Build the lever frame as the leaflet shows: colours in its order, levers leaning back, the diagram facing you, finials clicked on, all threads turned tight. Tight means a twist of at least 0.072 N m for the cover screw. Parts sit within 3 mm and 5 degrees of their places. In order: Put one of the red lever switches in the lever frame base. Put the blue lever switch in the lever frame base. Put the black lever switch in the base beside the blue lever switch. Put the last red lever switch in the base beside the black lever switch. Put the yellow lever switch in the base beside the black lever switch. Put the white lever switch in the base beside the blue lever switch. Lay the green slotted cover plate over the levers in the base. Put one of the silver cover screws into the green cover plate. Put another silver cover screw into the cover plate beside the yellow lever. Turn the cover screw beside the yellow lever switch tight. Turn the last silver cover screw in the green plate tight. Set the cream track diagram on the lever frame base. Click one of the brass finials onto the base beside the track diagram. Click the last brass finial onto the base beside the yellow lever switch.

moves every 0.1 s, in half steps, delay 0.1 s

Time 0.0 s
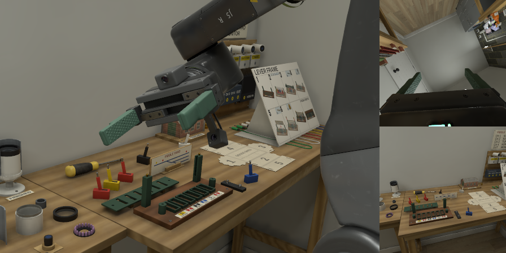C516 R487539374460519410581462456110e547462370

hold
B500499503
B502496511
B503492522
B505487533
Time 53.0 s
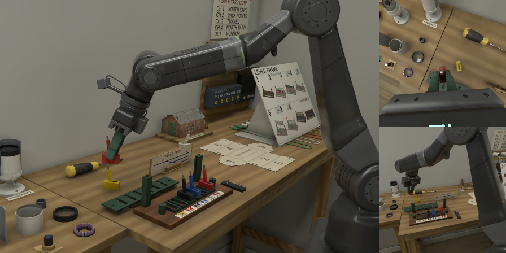C516 R460593495466594499516506598015e562501488

R595474482493524499500
R602490483497524499500
R604502482503524496500
R602510483506524494500
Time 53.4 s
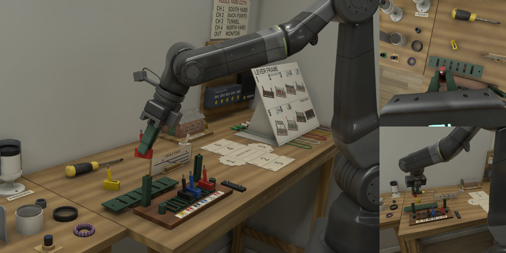C516 R481588490466594503535510593015e581493488

R593532486509526495500
R579554491511528496500
R548572496510526497500
R519578501506520499500
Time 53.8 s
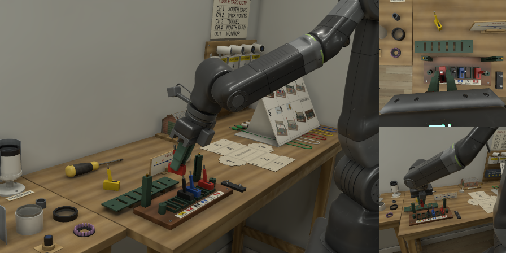C516 R499597488471594516553502585015e592490487

R504564500
R502544499
R503526501500500500500
R501512502
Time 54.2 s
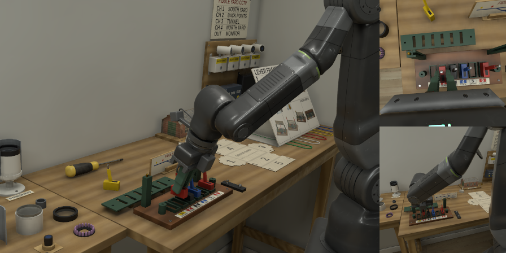C516 R500610488473594520558500581015e584492483

R501504502
hold
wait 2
R501504502
R501508502
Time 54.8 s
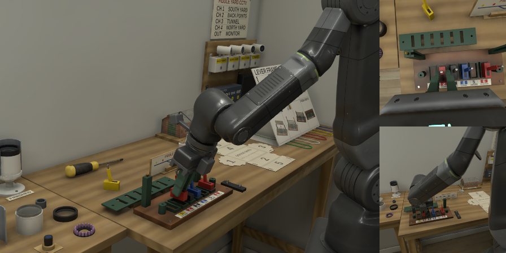C516 R500611488473594520558500581015e582493483

R500510500
R502510499
R503510501
R501510502
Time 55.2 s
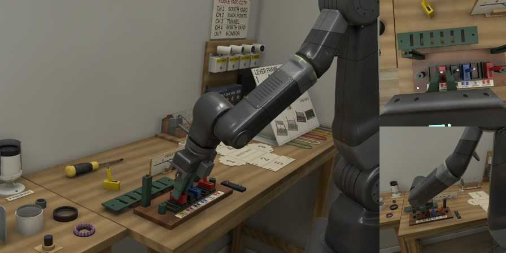C516 R500613488473594520558500581015e581493482

R501510502
R501506502
hold
R502502499
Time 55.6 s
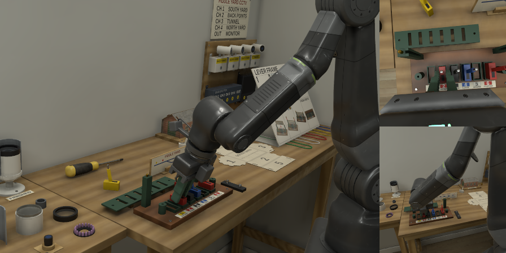C516 R500615488473594520558500581015e579494482

hold
hold
hold
R501500502500502500510
R503498501500502500507
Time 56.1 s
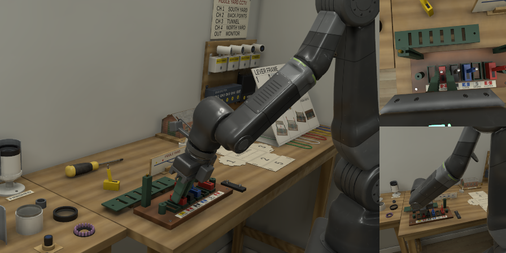C516 R500615488473594520558499581015e579494482

hold
hold
hold
hold
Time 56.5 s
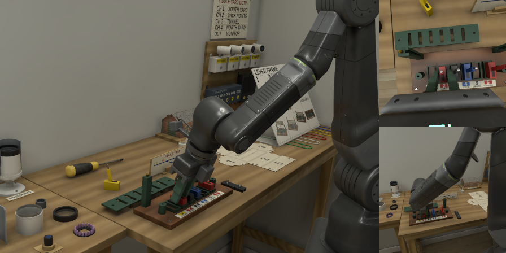C516 R500615488473594520559499581022e579494482

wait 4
R501500502
hold
hold
hold
R504482498
R505462497
R509444495500498500500
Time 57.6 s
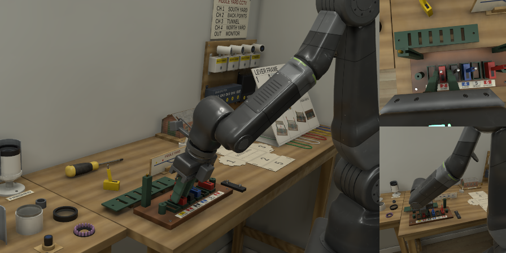C516 R501614488473594521559499581022e580493482

R507432496500496500520
R493428504500488500500
R473432517499478498500
R444454535499474498500
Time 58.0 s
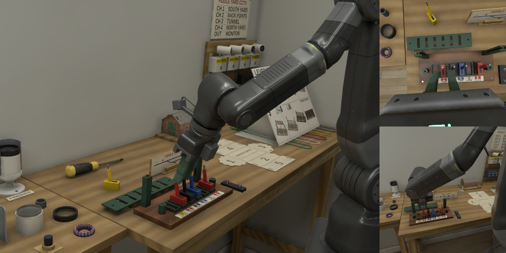C516 R501600487472594519555499584032e590490486

R423478547499472498500
R413494553500470500500
R411498554501470502500
R413500553501472502500
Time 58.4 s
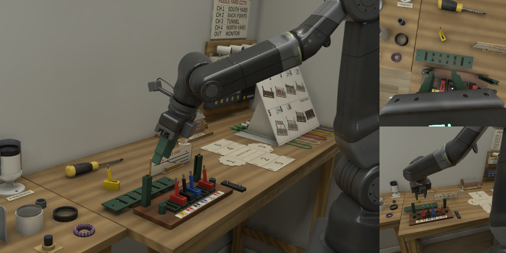C516 R485594496470595512536500593042e583492488

R417504553501472502500
R428518544499472503500
R447532532499476503500
R468536517501486502500
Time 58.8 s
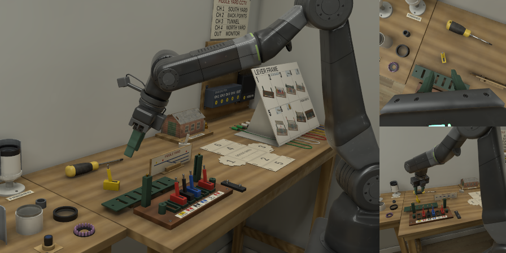C516 R467596507467594504515500599042e567498492

R485532506
R494522501
R497514499501500502500
R500504500
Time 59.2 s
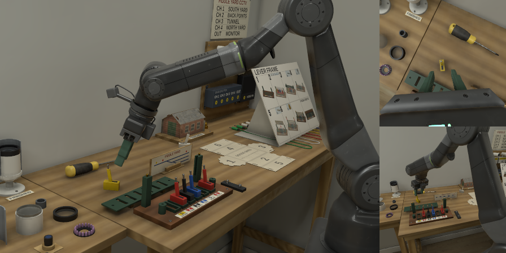C516 R462603509466594503508500600042e560501493

hold
hold
hold
R497514499
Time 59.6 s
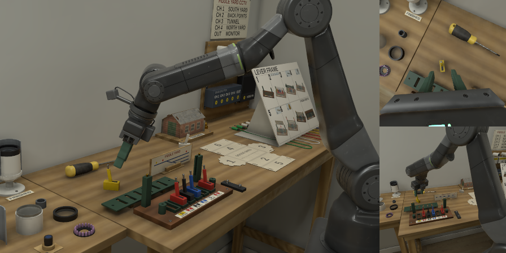C516 R462604509466594503508500600042e560502493

R491532500500498500500
R487548501
R485550501
R487544501
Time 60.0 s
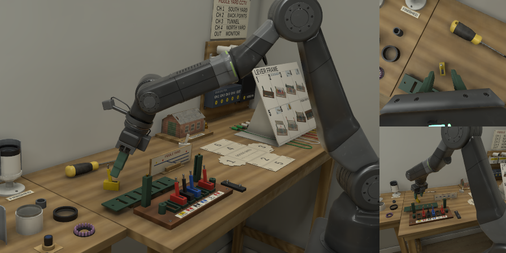C516 R459612509466594503507500600042e555504493

R491532500
R494520501
R498512501
R500504500
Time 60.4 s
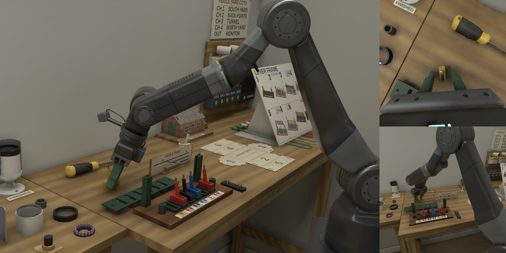C516 R457619510466594503508500600042e550508493

hold
R502496499500500500460
R503498501500500500460
R501498502500500500460
R501498502500500500466
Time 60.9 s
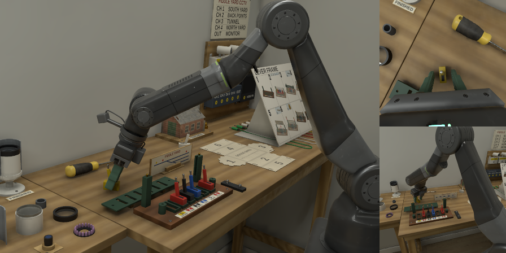C516 R456619509466594503508500600034e549509493

hold
hold
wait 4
R506480499
R509458500
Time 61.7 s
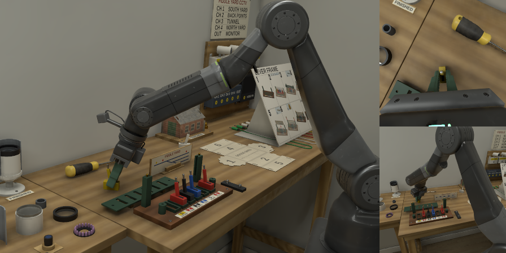C516 R456619509466594503508500600015e549509493

R509430500496506502500
R510412497494514501500
R519404489491518500500
R531406478490520499500
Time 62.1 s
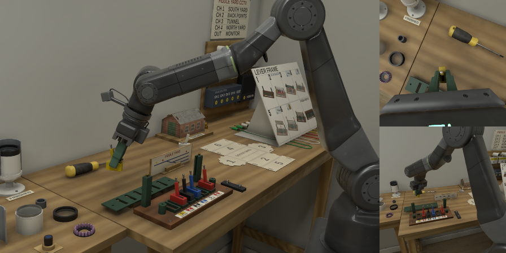C516 R458603509466594502514503599015e557504493

R552428462490522499500
R570452448491522500500
R579476440493520499500
R584492440496520497500
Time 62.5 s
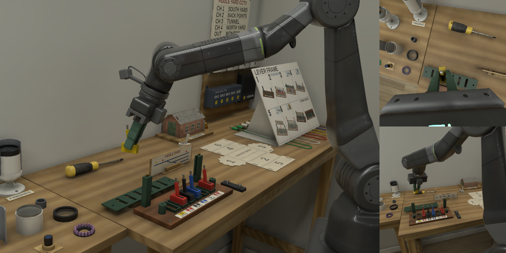C516 R470589499466594501530510595015e572496490

R584502440501520497500
R584510440505520497500
R577532449509524495500
R564554458511526496500
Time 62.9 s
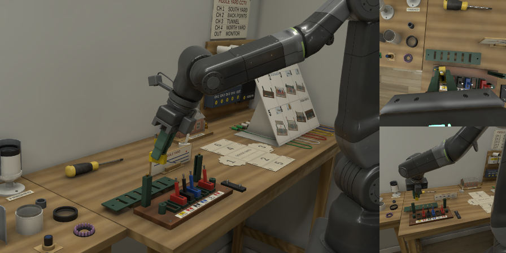C516 R489591486468594509545507589015e587491487

R539572476510522497500
R518578492506516499500
R504564500502510499500
R501544502
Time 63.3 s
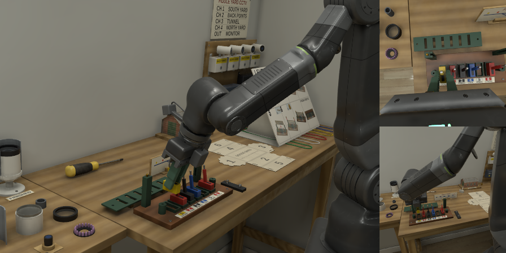C516 R496606482472594520558500581015e583492482

R502526504500500500500
R501512502
hold
R503500501
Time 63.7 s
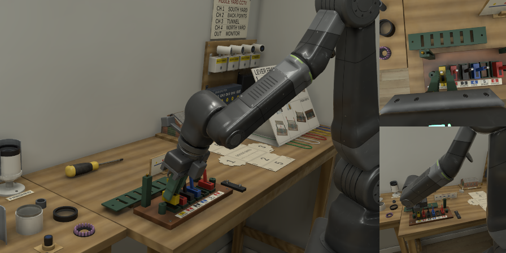C516 R496611482473594520559500581015e579494480

hold
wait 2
R500504500
R500508500
R503510501
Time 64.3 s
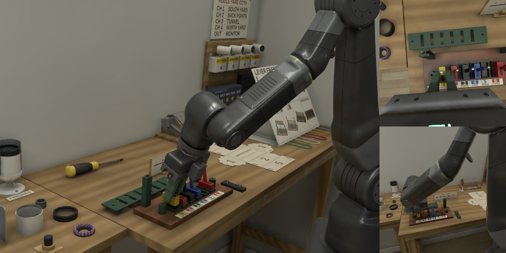C516 R496612482473594520559500581015e578494480

R503510501
R501510502
R501510502
R501510502
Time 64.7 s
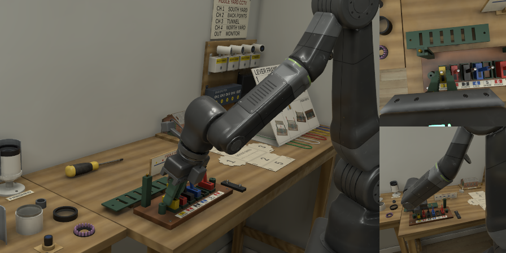C516 R496615482473594520559500581015e577495479

R501506502
R503502501
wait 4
R501500502500500500510
R501500502500500500507
hold
hold
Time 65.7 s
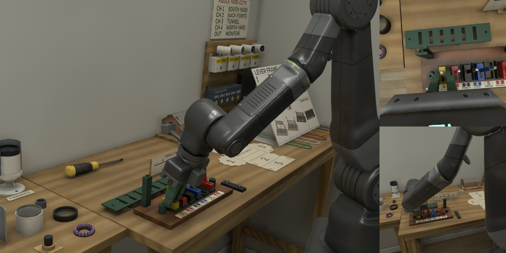C516 R496616482473594520558500581015e576495479

hold
hold
R502498499
hold
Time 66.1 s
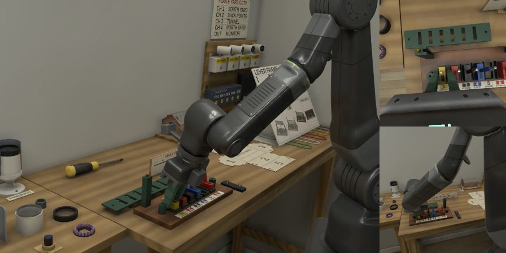C516 R496616482473594520559500581022e576495479

hold
R504478498
R507456496
R509438495498500501500
R511428499498504501540
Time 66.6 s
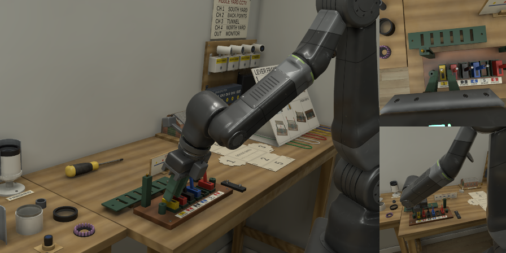C516 R497610481473594520559500581022e579494480

R508424518495510503540
R504430545491516505540
R504452578489520506534
R504474598489520506500
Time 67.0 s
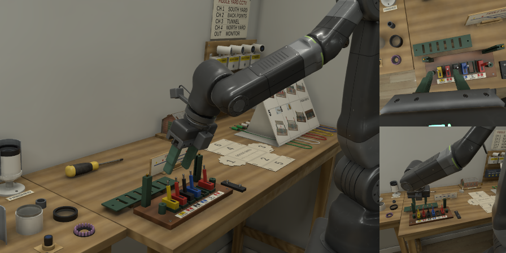C516 R498594487472594518566506575061e591490486

R504488607491520505500
R503492610490520503500
R503494610492520502500
R503494610494520501500
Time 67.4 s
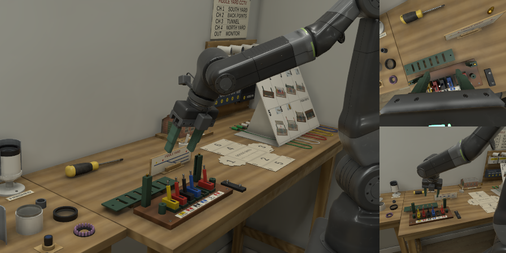C516 R499592511471595514576514564064e594489492

R505496609496520500500
R506500611497520499500
R506500611501522497500
R506500611503522496500
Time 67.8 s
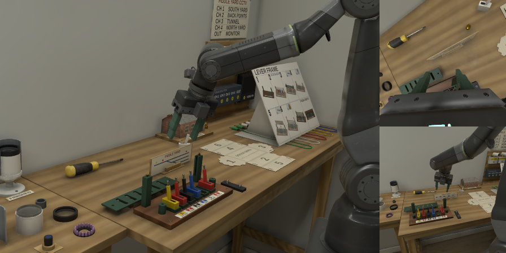C516 R500591535473595515585516551064e591490497

R506502611502522495500
R506504611503522494500
R506504611508522493500
R507504613510524492500
